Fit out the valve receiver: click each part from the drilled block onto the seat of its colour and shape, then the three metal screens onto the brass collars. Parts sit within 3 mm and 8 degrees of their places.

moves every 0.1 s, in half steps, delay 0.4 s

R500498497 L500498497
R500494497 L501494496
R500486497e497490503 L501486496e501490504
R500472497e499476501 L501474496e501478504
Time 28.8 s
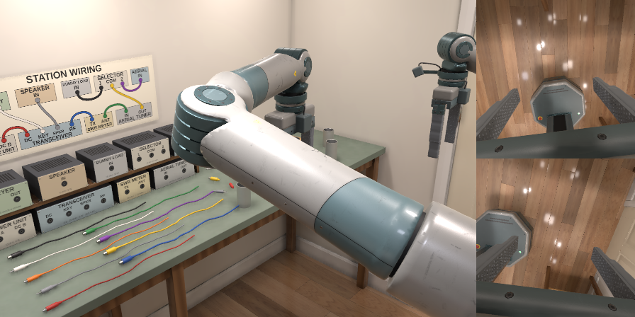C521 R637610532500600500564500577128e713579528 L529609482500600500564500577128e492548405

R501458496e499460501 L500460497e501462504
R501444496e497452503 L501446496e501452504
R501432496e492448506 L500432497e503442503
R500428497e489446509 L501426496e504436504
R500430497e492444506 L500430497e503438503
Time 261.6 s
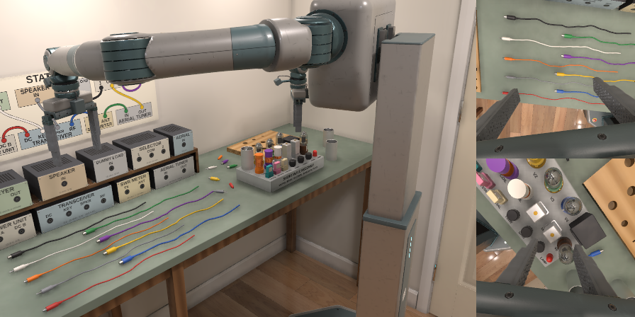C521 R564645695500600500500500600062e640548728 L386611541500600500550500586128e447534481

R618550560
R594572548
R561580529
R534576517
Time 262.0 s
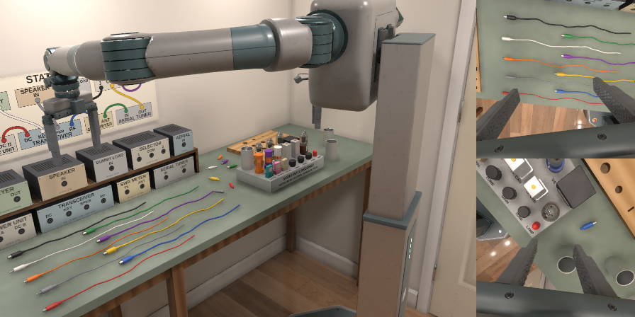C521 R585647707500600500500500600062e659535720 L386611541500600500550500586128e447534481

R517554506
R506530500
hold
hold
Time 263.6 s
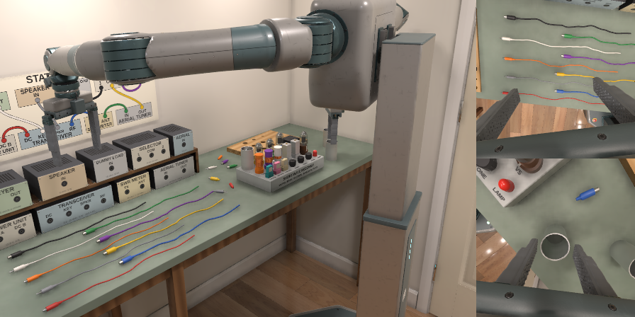C521 R600669715500600500500500600062e658539721 L386611541500600500550500586128e446534481

hold
hold
hold
R501498499
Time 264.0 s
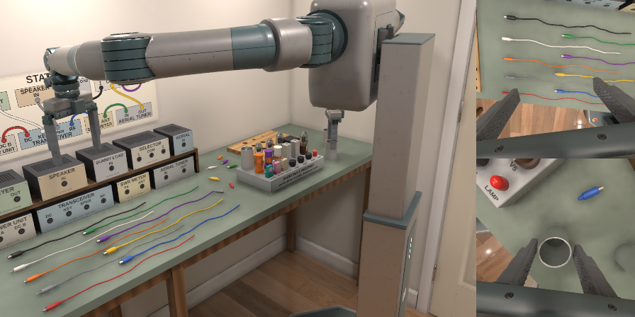C521 R600674714501600500500500600062e655542722 L386611541500600500550500586128e446534481

hold
R500498497
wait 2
R500498497500500500460
R501498499500500500460
R501498499500500500460
R501498499501500501490
R501492499501500501490
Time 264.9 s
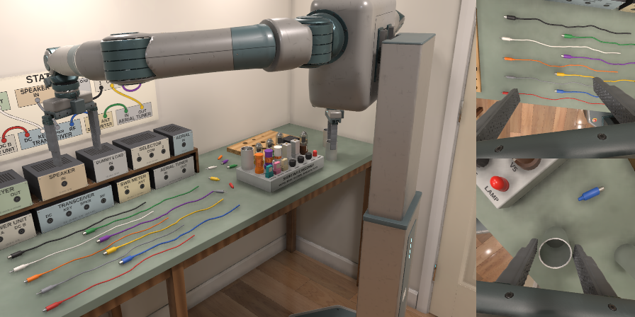C521 R600674714501600500500500600056e655543722 L386611541500600500550500586128e446534481

R501474499500500500490
R501448499
R501416499
R501388499e554442471 Le497502503
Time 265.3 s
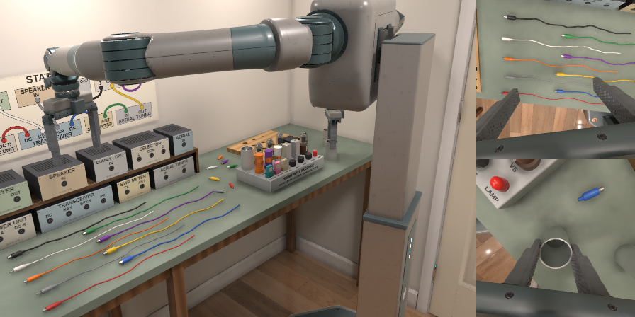C521 R600674714500600500500500600050e655543722 L386611541500600500550500586128e446534481

R501366499e566436461
R494356492
R477356483
R450368471
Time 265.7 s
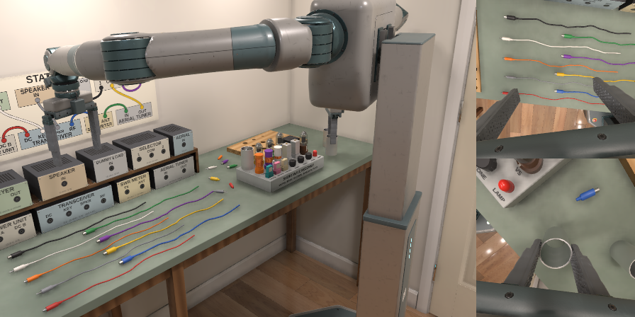C521 R600664715500600500500500600050e659536720 L386611541500600500550500586128e446534481

R419392459
R392418447
R374444440
R367464436
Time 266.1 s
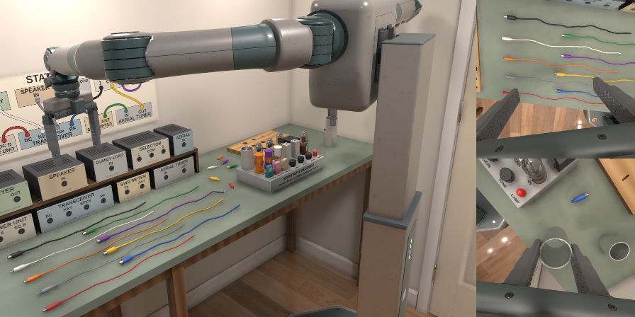C521 R597642713500600500500500600050e668528714 L386611541500600500550500586128e446534481

R361478433
R362488432
R361496430
R361500430e322578541
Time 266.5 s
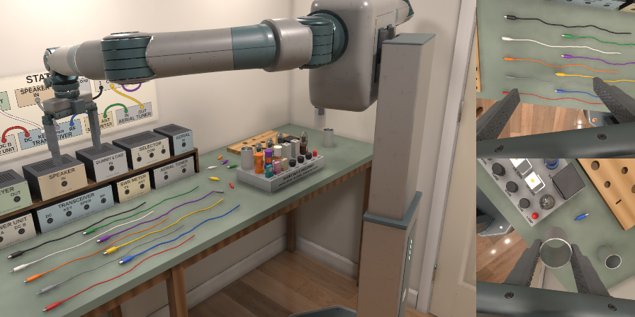C521 R582632706501600500500500600050e662533719 L386611541500600500550500586128e446534481

R360502429500500503500e318570528
R358504430
R360504432
R364506433
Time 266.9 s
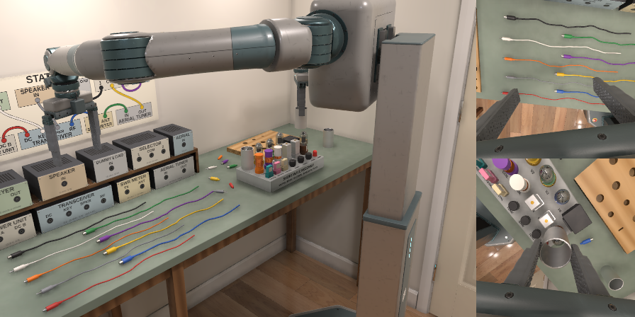C521 R557630694501600500500500600050e633549730 L386611541500600500550500586128e446534481

R371504434
R387508441
R412518455
R440522469
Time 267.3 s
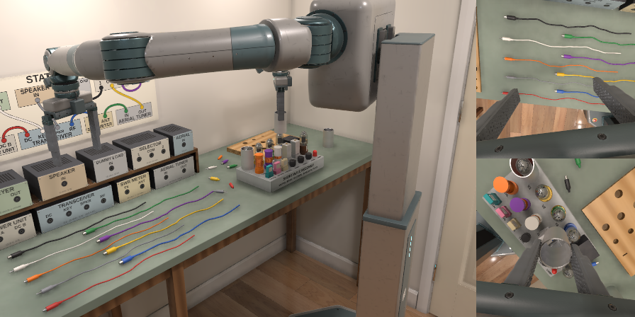C521 R535631684500600500500500600050e605559732 L386612541500600500550500586128e447534481

R469518483
hold
hold
hold
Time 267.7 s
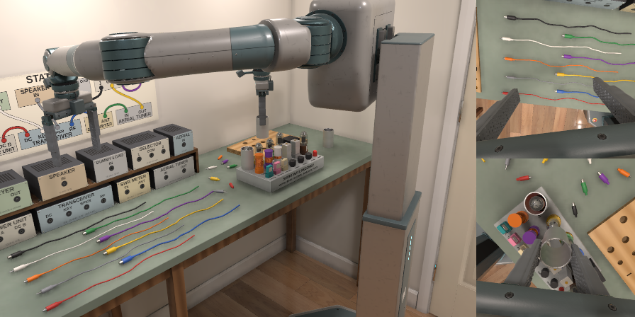C521 R519634676500600500500500600050e586565729 L386612541500600500550500586128e447534481

hold
R501514499
R501532499
R503554500
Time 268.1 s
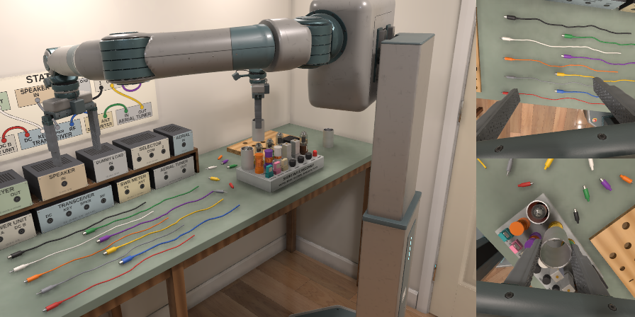C521 R517635675500600500500500600050e584566728 L386611541500600500550500586128e447534481

R503566500e500526492
R503574500
R503576500
R503570500
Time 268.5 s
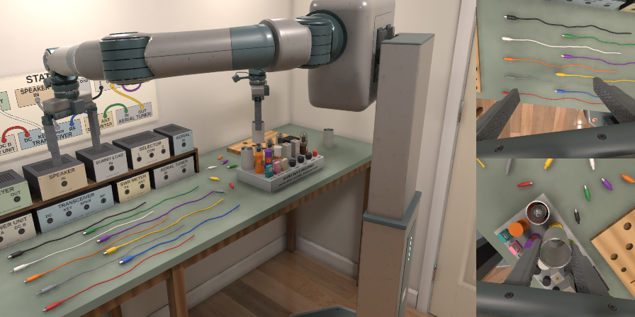C521 R517639675500600500500500600050e584568727 L386612541500600500550500586128e447534481

R503558500
R503544500
R503532500
R503524500
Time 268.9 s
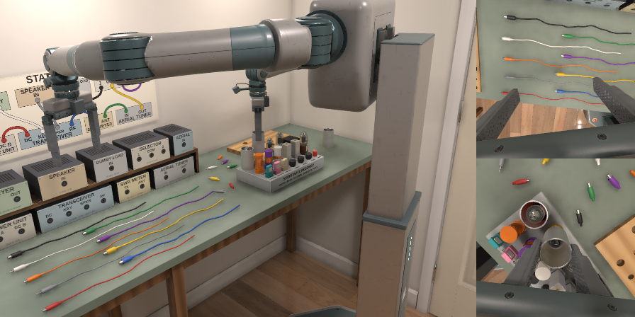C521 R517649675500600500500500600050e585571726 L386612541500600500550500586128e447534481

R503520500
R503520500
R503522500
R501524501
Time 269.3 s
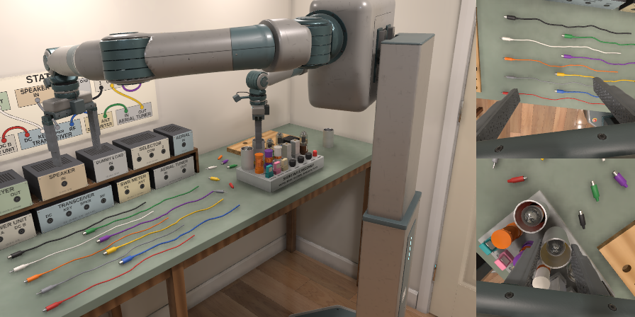C521 R517657675500600500500500600050e585576725 L386611541500600500550500586128e447534481

R501526501
R503526500
R500530500
R500532500
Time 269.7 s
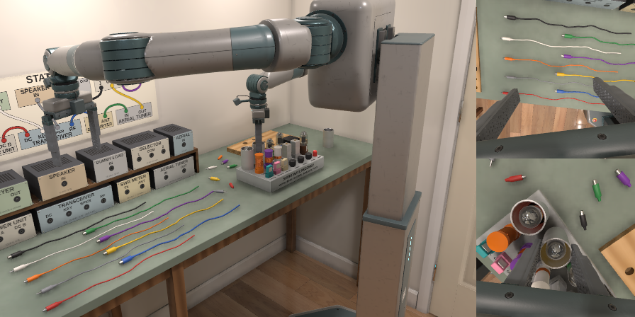C521 R517661675500600500500500600050e585577724 L386611541500600500550500586128e447534481

hold
hold
hold
R503514500
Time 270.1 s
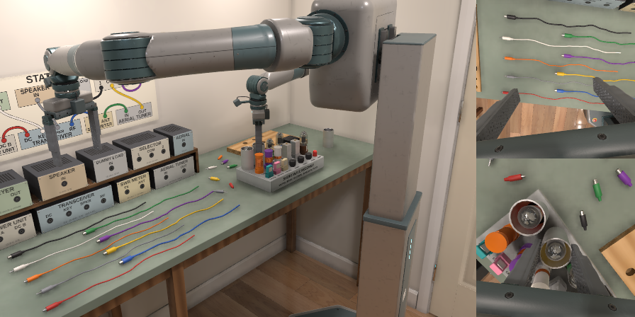C521 R517661675500600500500500600050e585578724 L387611540500600500550500586128e447534481

R503498500
R503496500
hold
R501494499
hold
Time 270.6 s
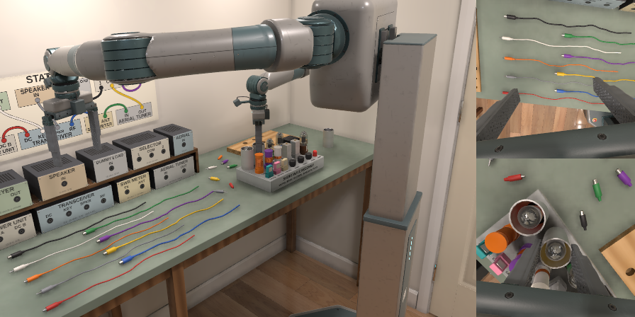C521 R517661675500600500500500600050e585578724 L386612541500600500550500586128e446534482

hold
hold
R503498500
hold
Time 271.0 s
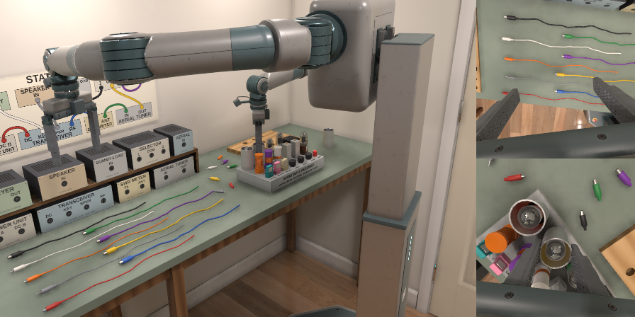C521 R517661675500600500500500600050e586578724 L386611541500600500550500586128e447534481

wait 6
R503498500500500500510
R503498500500500500509
hold
R501486499
R500468500
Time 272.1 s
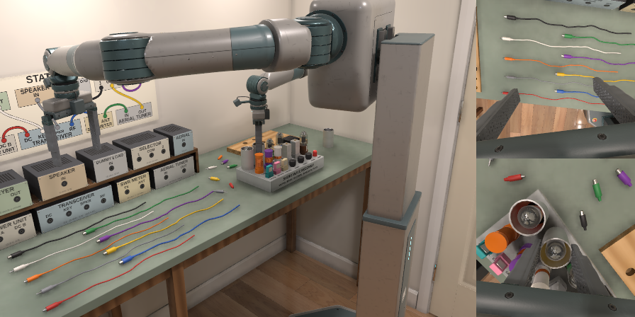C521 R517661675500600500500500600050e586578724 L386612541500600500550500586128e447534481

R506442506
R518420518
R544416538
R570426560
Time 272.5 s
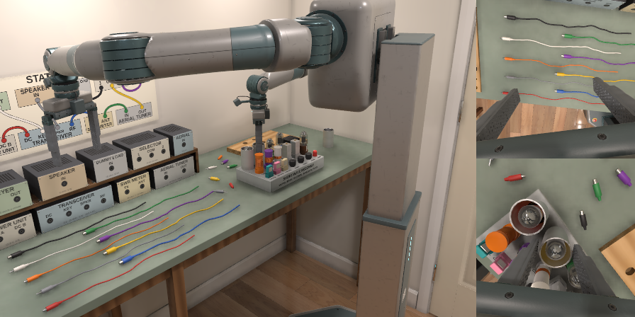C521 R517660675500600500500500600059e586578724 L386611541500600500550500586128e447534481

R591446581
R607468594
R612484600
R614496601
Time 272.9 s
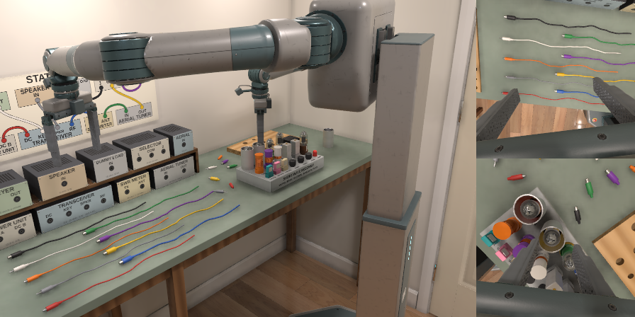C521 R520649678500600500500500600059e588572727 L386612541500600500550500586128e447534481

R614504601
R612508603500500500503
R614512601
R614512601
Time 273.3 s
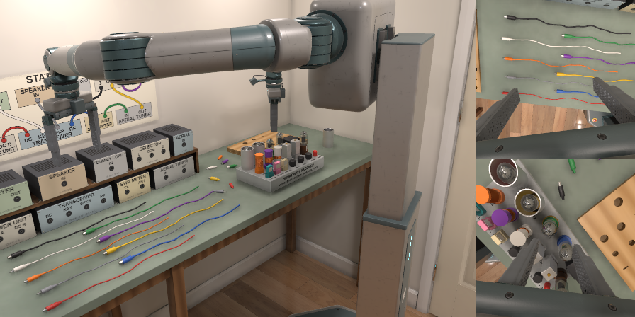C521 R538644695500600500500500600059e614561731 L386611541500600500550500586128e447534481

R614512601
R612512603501500499500
R614512601
R612512603
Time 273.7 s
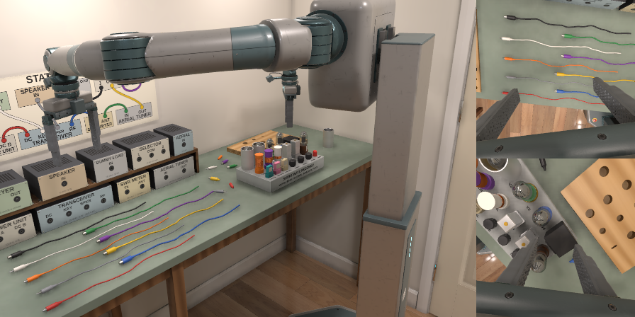C521 R553645709500600500500500600062e630554730 L386611541500600500550500586128e447534481

R614512601
R614514601
R614518601
R611526601
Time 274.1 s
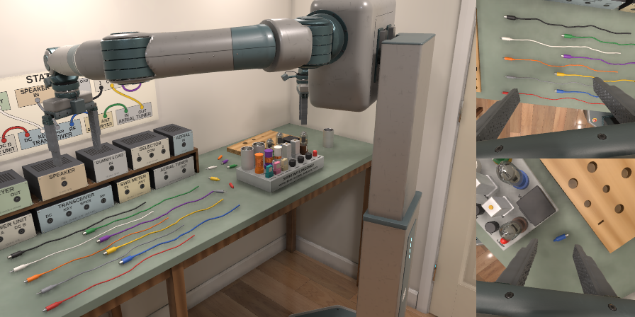C521 R573648727500600499500501600062e649543725 L386611541500600500550500586128e447534481

R604538594
R592550583
R572558563
R548558542
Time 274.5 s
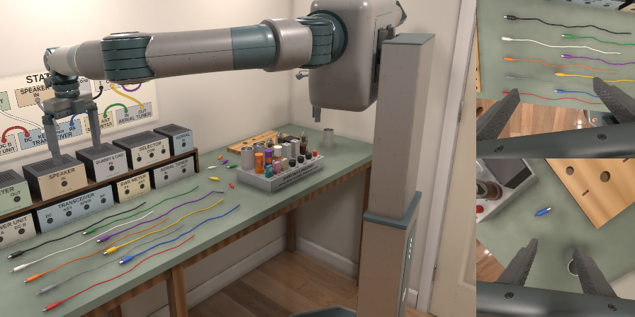C521 R590651742500600499500501600062e657536721 L386611541500600500550500586128e447534481

R528546522
R514528508
hold
hold
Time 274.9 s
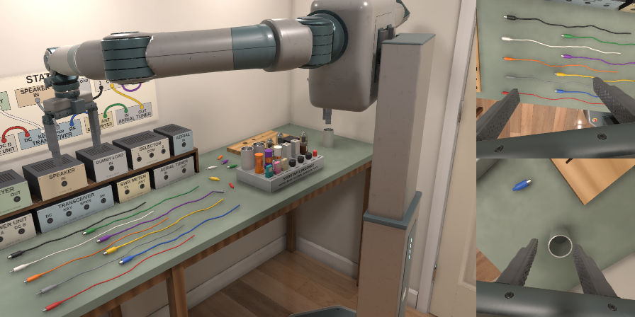C521 R602659754500600499500501600062e658536721 L386611541500600500550500586128e446534481

hold
hold
R499500499
R499512499
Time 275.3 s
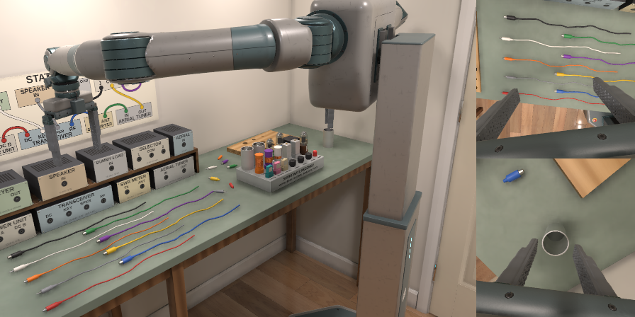C521 R604663755500600500500500600062e657538722 L386611541500600500550500586128e446534481

R499526499
R500542497
R501550499
R501550499
R503542497
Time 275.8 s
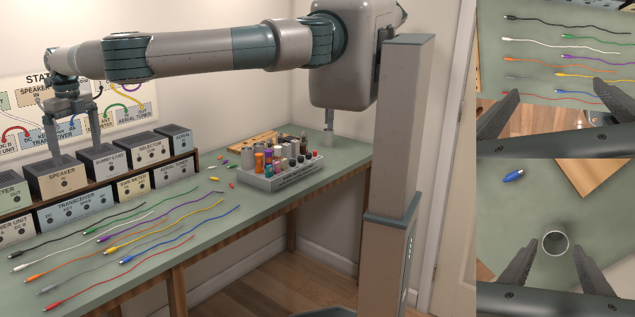C521 R604664755500600500500500600062e656539722 L386611541500600500550500586128e446534481

R503528497
hold
hold
hold
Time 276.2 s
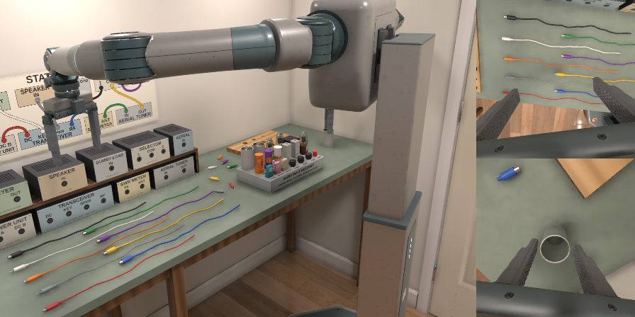C521 R603671755500600500500500600062e653542723 L386611541500600500550500586128e446534481

hold
R501498499500500500460
R501498499500500500460
R501498499500500500460
